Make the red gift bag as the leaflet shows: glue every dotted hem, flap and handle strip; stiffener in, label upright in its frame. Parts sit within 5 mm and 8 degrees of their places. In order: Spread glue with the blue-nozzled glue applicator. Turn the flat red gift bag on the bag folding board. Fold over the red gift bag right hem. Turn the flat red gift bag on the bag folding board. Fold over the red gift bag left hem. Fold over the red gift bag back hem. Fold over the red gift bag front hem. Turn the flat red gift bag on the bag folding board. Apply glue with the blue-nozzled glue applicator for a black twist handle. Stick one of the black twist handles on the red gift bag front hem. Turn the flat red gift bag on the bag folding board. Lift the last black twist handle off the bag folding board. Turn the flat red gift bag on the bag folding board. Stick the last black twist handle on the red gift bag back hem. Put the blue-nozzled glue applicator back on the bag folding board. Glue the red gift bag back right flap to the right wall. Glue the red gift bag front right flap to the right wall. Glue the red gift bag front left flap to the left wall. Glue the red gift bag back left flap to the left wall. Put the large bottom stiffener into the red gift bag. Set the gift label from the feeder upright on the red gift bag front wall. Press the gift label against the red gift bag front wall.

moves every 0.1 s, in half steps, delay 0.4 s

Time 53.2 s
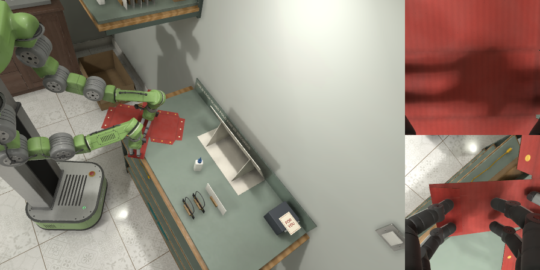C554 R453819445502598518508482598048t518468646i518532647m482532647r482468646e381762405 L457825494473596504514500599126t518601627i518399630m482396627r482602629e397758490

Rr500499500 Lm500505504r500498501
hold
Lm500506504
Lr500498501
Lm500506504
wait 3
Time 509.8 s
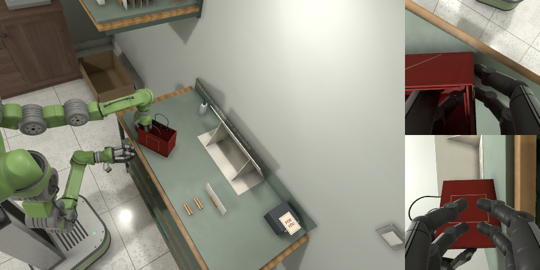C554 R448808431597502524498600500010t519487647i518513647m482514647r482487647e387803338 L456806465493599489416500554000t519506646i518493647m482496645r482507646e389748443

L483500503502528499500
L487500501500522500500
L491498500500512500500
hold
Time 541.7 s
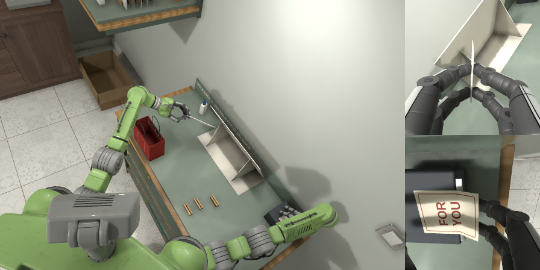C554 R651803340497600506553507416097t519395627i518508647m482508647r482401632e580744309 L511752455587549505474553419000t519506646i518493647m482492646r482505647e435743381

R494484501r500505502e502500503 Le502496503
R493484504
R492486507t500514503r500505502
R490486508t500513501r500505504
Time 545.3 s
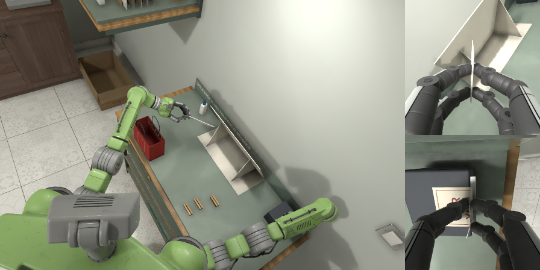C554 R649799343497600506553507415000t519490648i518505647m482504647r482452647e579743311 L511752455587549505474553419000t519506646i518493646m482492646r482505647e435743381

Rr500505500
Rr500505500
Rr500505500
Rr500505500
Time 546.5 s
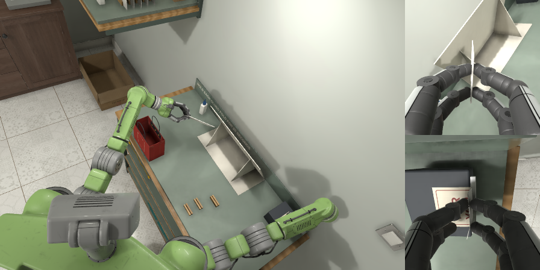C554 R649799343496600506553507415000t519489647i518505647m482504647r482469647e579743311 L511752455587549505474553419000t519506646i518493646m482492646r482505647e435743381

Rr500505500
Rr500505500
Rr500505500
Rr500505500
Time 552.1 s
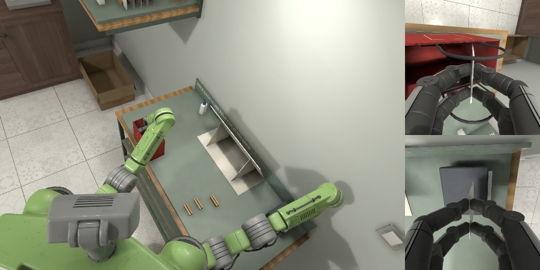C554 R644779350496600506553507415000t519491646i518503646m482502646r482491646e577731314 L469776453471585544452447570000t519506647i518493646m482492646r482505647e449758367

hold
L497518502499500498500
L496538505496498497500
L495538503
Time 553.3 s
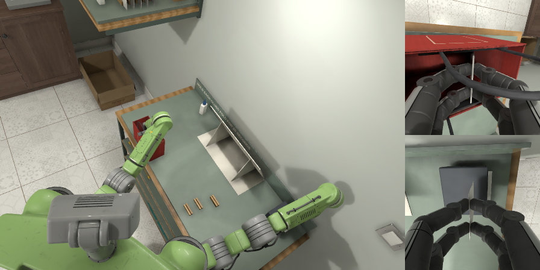C554 R644779350496600506553507415000t519491646i518503646m482502646r482491646e577731314 L468788454473587541450451571000t519506647i518493646m482492646r482505647e447762367

L498500497t500498499i500504499m500503499r500497499
Lt500501500i500499500m500499500r500501500
L500500496t500501500i500499500m500499500
Lt500501500i500498500m500498500r500502500
L498500497t500502500i500498500m500498500r500502500
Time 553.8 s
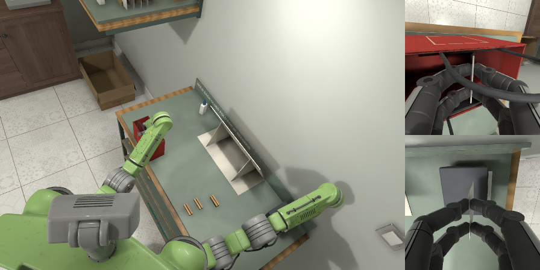C554 R644779350496600506553507415000t519491646i518503646m482502646r482491646e577731314 L468788454473587541450451571000t519506647i518493646m482492646r482505647e447762367

L498500497t500505500i500495500m500495500r500507500
L500500496t500511500i500490500m500490500r500512500
L500500496t500515500i500485500m500485500r500516500
Lt500517500i500483500m500483500r500517500
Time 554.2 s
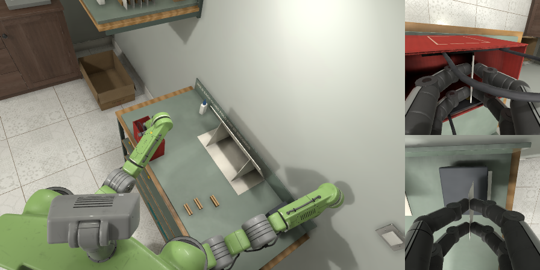C554 R644779350496600506553507415000t519491646i518503646m482502646r482491646e577731314 L468788453473587541450451571001t519508647i518491647m482490647r482507647e447763367

L498500497t500517500i500482500m500482500r500518500
L500500496t500513499i500486499m500486499r500515499
Lm500492499
L498500497i500496500m500497500
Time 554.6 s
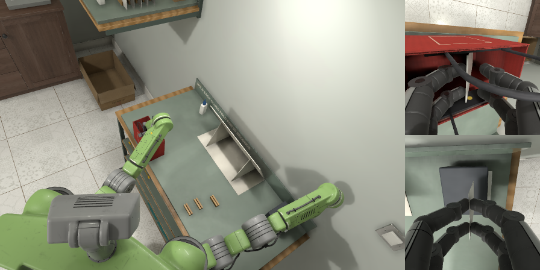C554 R644779350496600506553507415000t519491646i518503646m482502646r482491646e577731314 L468789453473587541450451571021t519519647i518482647m482481647r482518647e447763366

L498502497i500498500
L500502496
hold
hold
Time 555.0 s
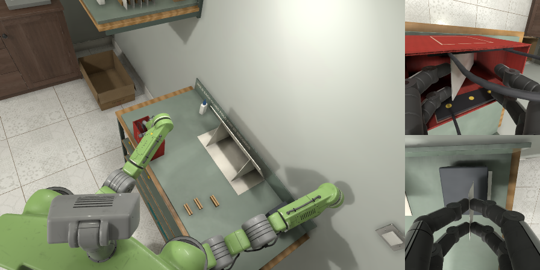C554 R644779350496600506553507415000t519491646i518503646m482502646r482491646e577731314 L469789453473587541450451571057t519537646i518464646m482463646r482536647e447763366

hold
L498498497
L500496496
L502492495
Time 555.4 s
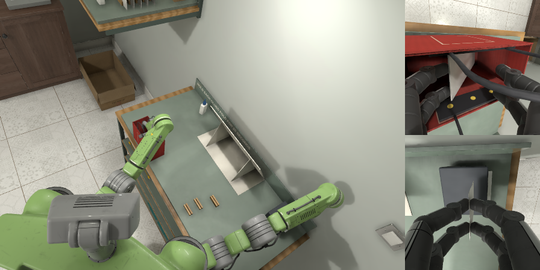C554 R644779350496600506553507415000t519491646i518503646m482502646r482491646e577731314 L469789452473587541450451571060t519538646i518462647m482462647r482538646e447764366

L501488493
L501486493
L501482493
L502478492
L501470493
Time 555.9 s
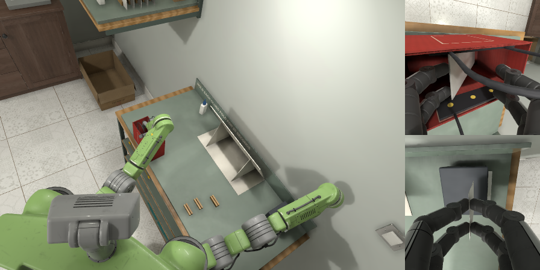C554 R644779350496600506553507415000t519491646i518503646m482502646r482491646e577731314 L470789452473587541450451571060t519538646i518462647m482462647r482538646e447763366

L499462494
L501446493
L502434492
L506424485
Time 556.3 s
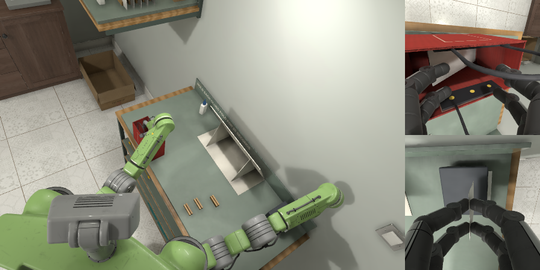C554 R644779350496600506553507415000t519491646i518503646m482502646r482491646e577731314 L470785450473587541450451571060t519538646i518462647m482462647r482538646e448762365

L508424482
L506452485
L499482494
hold
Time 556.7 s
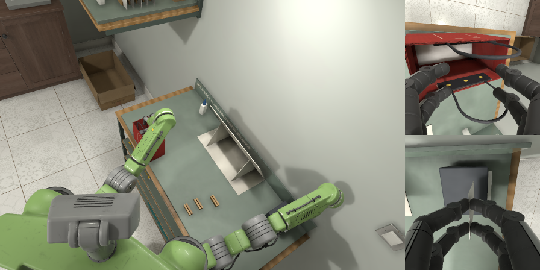C554 R644779350496600506553507415000t519491646i518503646m482502646r482491646e577731314 L471775449473587541450451571060t519538646i518462647m482462647r482538646e449756366

L496498500
R495496496502500499500 L498494497t500497500i500503500m500503500r500497500
R486484483506494490500 L500468484502498495500t500492500i500508500m500508500r500492500
R474474469511486483500 L498442471503498489500t500495500i500504500m500504500r500495500e490456483
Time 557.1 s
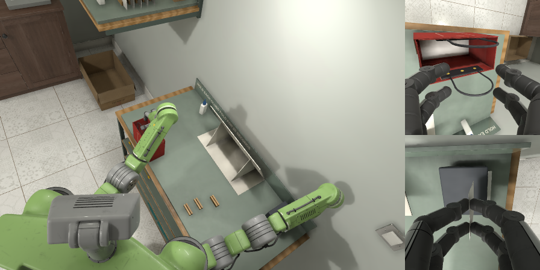C554 R645779350496600506553507415000t519491646i518503646m482502646r482491646e577731314 L473764446473587541450451571060t519538646i518462647m482462647r482538646e451749366

R468468463512486480500 L485428476499500487500t500496500i500507499m500507499r500493499
R473470467511488483500 L472432495497504486500i500502500m500502500r500498500
R482486480506492490500 L468466520493506492500t500496500i500505500m500505500r500495500
L472496536491506500500t500496500i500504500m500504500
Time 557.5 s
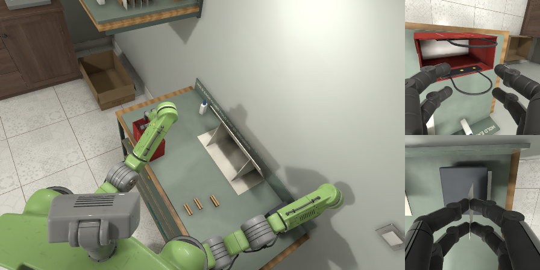C554 R644778349499600508555507417000t519491646i518503646m482502646r482491646e575733313 L473762446474587541449451571054t519534646i518465647m482465647r482535646e451747366

L483508528t499500500i500501500m500501500r500499500
L494504510t500496499i500506499m500506499r500494499
Lt500498500i500502500m500502500r500498500
Li500503500m500504500r500497500
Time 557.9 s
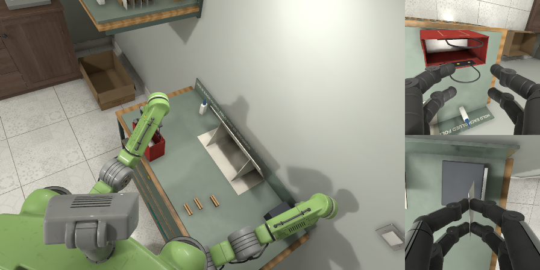C554 R639772343511598516562505422000t519491646i518503646m482502646r482491646e566740307 L469749444482590540447457573044t519530646i518470646m482470647r482530646e447737366

Lt500495499i500508498m500508498r500493498
Lt500500501i500499500m500499500r500501500
Lt500501501i500497501
L496500500
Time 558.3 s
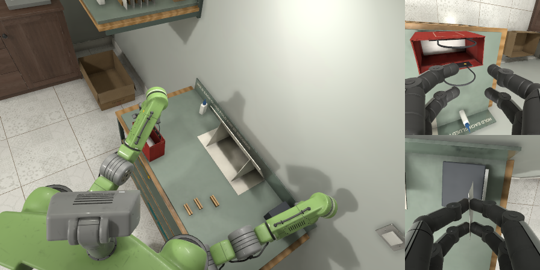C554 R640773344510598515563505422000t519491646i518503646m482502646r482491646e566740307 L467751449481591538448458575035t519526646i518475646m482475646r482525646e446736369

L496500497t500501500r500502501
hold
hold
hold
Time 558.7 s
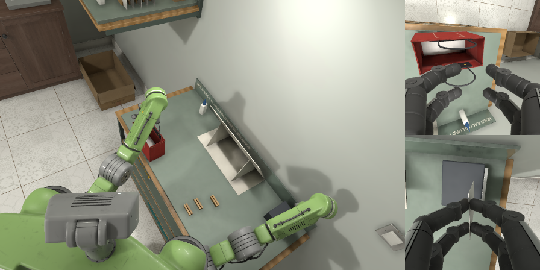C554 R639773343510598515563505422000t519491646i518503646m482502646r482491646e566740307 L467751448481591538448458575033t519525647i518476646m482476646r482524646e446736369

B501502500
B503508500
B506517499
B509527499
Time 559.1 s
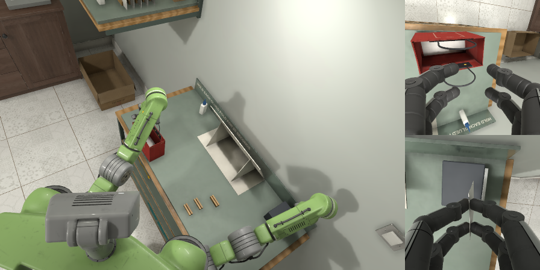C554 R639773343510598515563505422000t519491646i518503646m482502646r482491646e566740306 L467751448481591538448458575036t519526647i518474647m482474646r482526647e446737368

B512536499
B514544499
B517550499
B519556499
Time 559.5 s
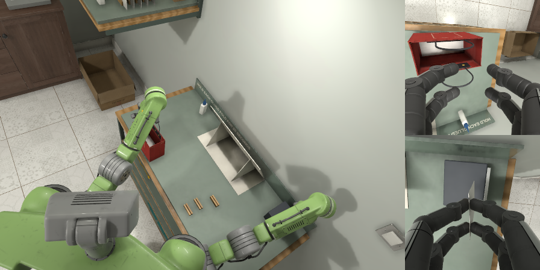C554 R638773345510598515562506422000t519491646i518503646m482502646r482491646e563740309 L465750450481590538449458575036t519526647i518474647m482474646r482526647e443737371

B520559499
B521562498
B522565498
B522566499
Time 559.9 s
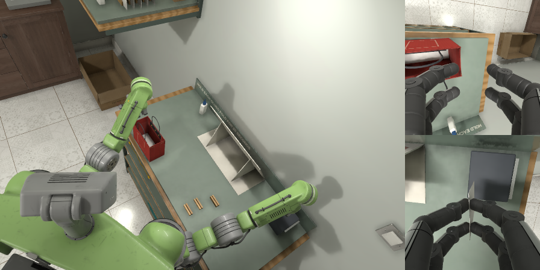C554 R621773356510598515562505422000t519491646i518503646m482502646r482491646e548740320 L449751462482591538449458575036t519526647i518474647m482474646r482526647e428737382

B522565499
Rt500509496r500512495 B522563499
B521560498
B518554499
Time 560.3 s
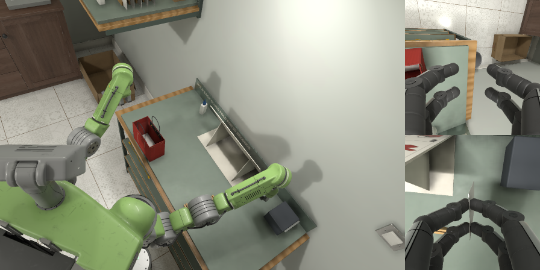C554 R600773372510598515562505422000t519491646i518503646m482502646r482491646e526740337 L429751479482590538449458575036t519526647i518474647m482474646r482526647e406737400

B516548499
B514542499
B512535499
B509526499
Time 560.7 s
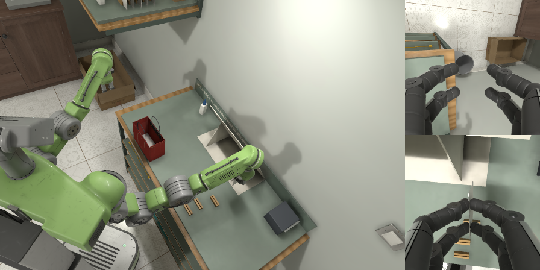C554 R577773390511598515562505421000t519491646i518503646m482502646r482491646e504740354 L406751497482591538449458575036t519526647i518474647m482474646r482526647e384737417

B506517500
hold
hold
hold
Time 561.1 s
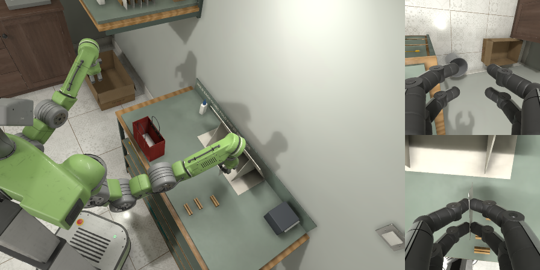C554 R561772401511598515561505421000t519491646i518503646m482502646r482491646e488740366 L391751509482591538449458575036t519526647i518474647m482474646r482526647e369737429

hold
hold
hold
hold
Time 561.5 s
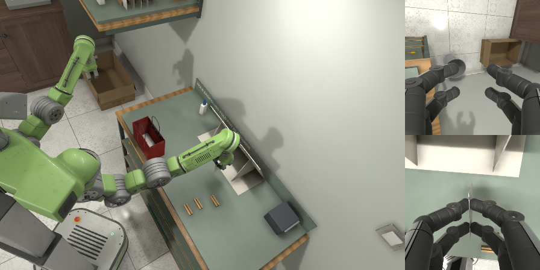C554 R558772405511598515561505421000t519491646i518503646m482502646r482491646e485740369 L387751512482591538449458575036t519526647i518474647m482474646r482526647e365737432

hold
hold
R496480477475484496500
R491460459447466491500
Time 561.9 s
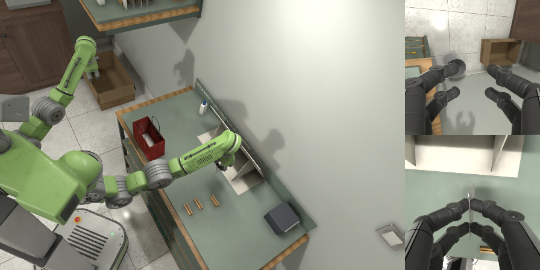C554 R559773404511598515561505421000t519491646i518503646m482502646r482491646e485740369 L388751512482591538450458575036t519526647i518474647m482474646r482526647e366737432

R485450453434460488500
R483450457433458487500e477482538 Le502502503
R481440478435458486500e468484541 Le502504503
R476426502437458485500e465490552 L496498497
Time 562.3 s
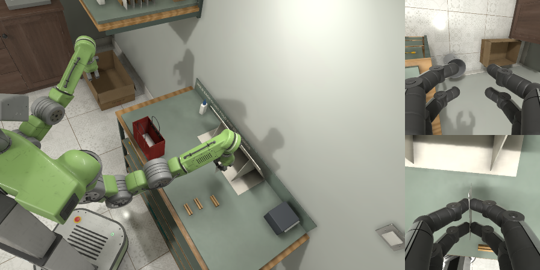C554 R558772402511599509565499424000t519491646i518503646m482502646r482491646e485739370 L388751512482591539450458575036t519526647i518474647m482474646r482526647e365737432

R467416527439460486500e463496557
R457408547442462486500e459496562
R448408554443464488500e455494559
R439412555445468492500e452498554
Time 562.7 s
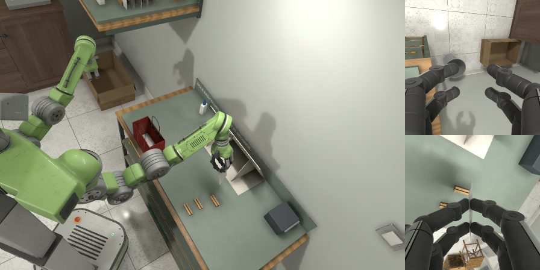C554 R556761393524592468582463456000t519491646i518503646m482502646r482491646e480734377 L388751512482591539449458575036t519526647i518474647m482474646r482526647e366737433

R429420553448474492500
R423428552449478494500
R417436553448480497500
R413442553448482497500
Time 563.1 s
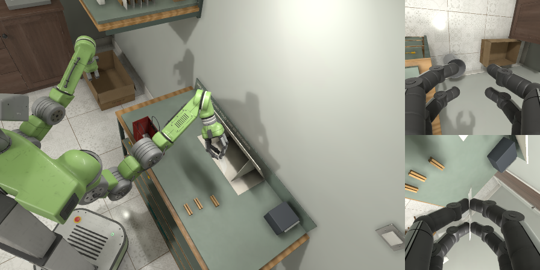C554 R549742401545569443584446500000t519491646i518503646m482502646r482491646e471733389 L388751512482591538450458575036t519526647i518474647m482474646r482526647e366737433

R407452551451486498500
R402460550451488498500
R397470550451490498500
R395478547453492498500
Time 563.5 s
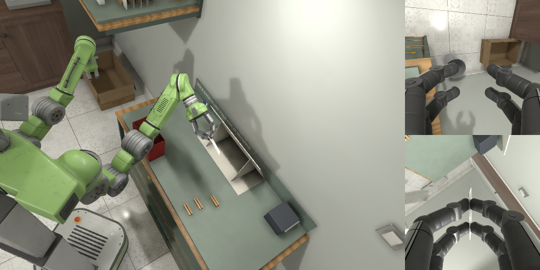C554 R534725413559543431579450536000t519491646i518503646m482502646r482491646e460734398 L388751512482591539449458575036t519526647i518474647m482474646r482526647e366737433

R394488545453494498500
R394498543452496497500
R394508543452496497500
R394516540454496496500
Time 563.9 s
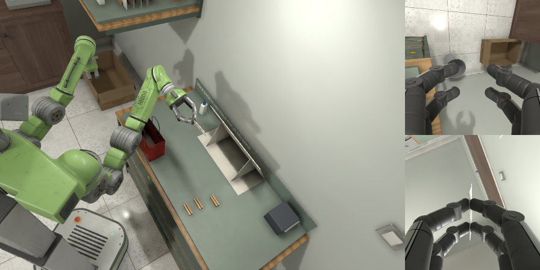C554 R514716424566516427573466559000t519491646i518503646m482502646r482491646e448738404 L388751512482591538449458575036t519526647i518474647m482474646r482526647e366737433

R394524536456498495500
R395534533455498493500
R398544531455496493500
R403552527457496492500 L504500495
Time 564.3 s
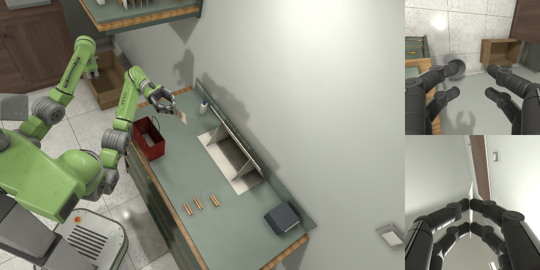C554 R491714434570489429570488571000t519491646i518503646m482502646r482491646e436748407 L387751512482591538449458575036t519526647i518474647m482474646r482526647e366737433

R406560520457496489500 L526508481499500498500e508490489
R408568516457496489500 L553520464496500497500
R415576508457496489500e471568468 L576526451494500497500e523480471
R421584502459496488500e477572462 L588532444491500496500
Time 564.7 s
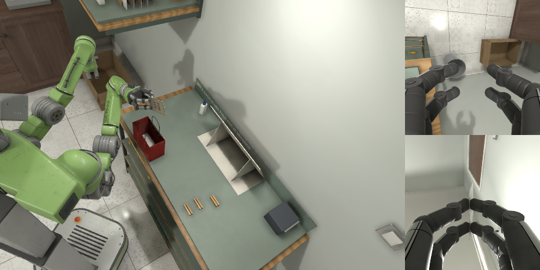C554 R469720443571464439567509573000t519491646i518503646m482502646r482491646e425758405 L387751512482591538449458575036t519526647i518474647m482474646r482526647e366737433

R429588496461496487500 L592530442488500495500
R435594490460496486500 L594532443487500493500
R443598484460494486500 L594530443486498492500
R450602475462494485500e497526470 L593532441483498491500e545496498
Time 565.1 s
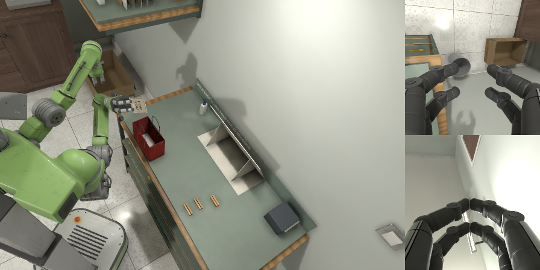C554 R448734448569442457566528570000t519491646i518503646m482502646r482491646e418771398 L397755506484592536449461577036t519526647i518474647m482474646r482526647e369735428

R459602468463494486500 L593530441483500491500e546498500
R466604464463496486500 L593532441483500491500e544496501
R474604457464496485500 L592532442483498489500e544494501
R484602454465496487500 L589534446481498490500e544500505
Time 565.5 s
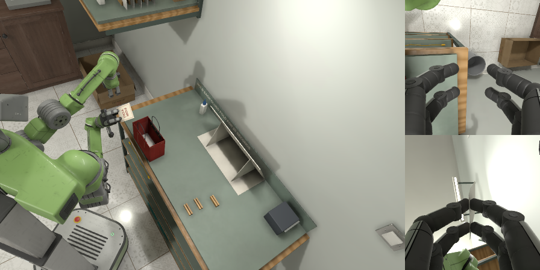C554 R434754447564426480567541562000t519491646i518503646m482502646r482491646e414782388 L418762494487595527447470579036t519526647i518474647m482474646r482526647e376731424

R502598458468492495500 L580532451483500489500e540500505
R519594464472490504500 L568532458485500490500e532500505
R533592468475490512500 L552530466488500491500
R536590471476490515500 L536528478490500494500
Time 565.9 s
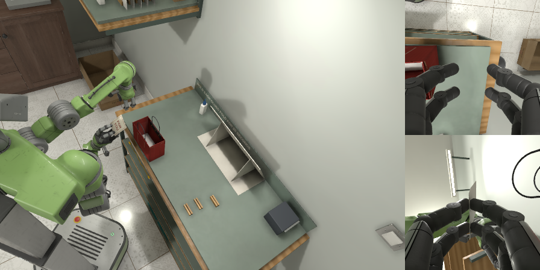C554 R426777441556417505569550551000t519491646i518503646m482502646r482491646e415790375 L438770481492599514444484582036t519526647i518474647m482474646r482526647e386730424

R539588471476488515500 L518516488
R537582475478488514500 L504504495498500497500
R523550483485494510500
R505518493
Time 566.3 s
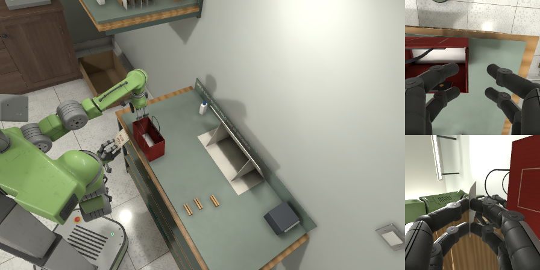C554 R429798433556422527565562544000t519491646i518503646m482502646r482491646e418795365 L454777471498600503443497582036t519526647i518474647m482474646r482526647e394730424

R497500499
hold
hold
hold
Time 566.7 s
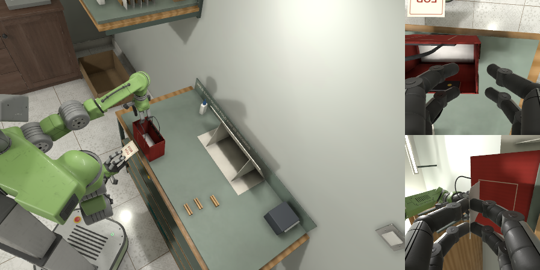C554 R437814429561433542556574538000t519491646i518503646m482502646r482491646e420796359 L456779470500600500443500582036t519526647i518474647m482474646r482526647e395730425

L499498498
hold
L499496498
hold
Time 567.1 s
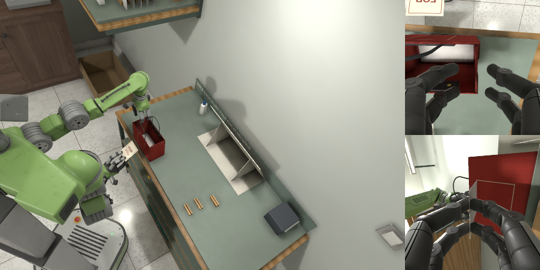C554 R437814429561433542555574538000t519491646i518503646m482502646r482491646e420796359 L456779470500600500443500582036t519526647i518474647m482474646r482526647e395730425

hold
hold
L489522504500498500500t500495500i500505500m500504500r500495500
L483548510
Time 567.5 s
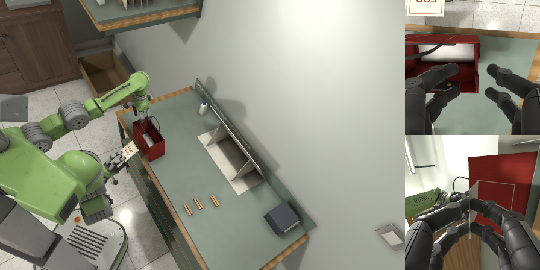C554 R437814429561433542555574538000t519491646i518503646m482502646r482491646e420796359 L457779470500600500443500582036t519526647i518474647m482474646r482526647e395730425

L483566507500498500500t500495500i500505500m500504500r500495500
L492570502t500496500i500505500m500504500r500495500
L497570499t500499500i500501500m500501500r500499500
L499566498t500496499i500506498m500506499r500494498
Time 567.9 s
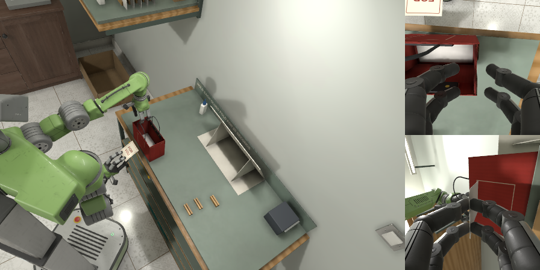C554 R437814429561433542555574538000t519491646i518503646m482502646r482491646e420796359 L455782471500600500443500582031t519524647i518476647m482476646r482524647e395731425

L498554497t500499500i500501500m500501500r500498500
L496540497t500498499i500503499m500502499r500497499
L497526499t500495498i500507498m500506498r500493498
L497516499t500500501i500499501m500500501r500501501
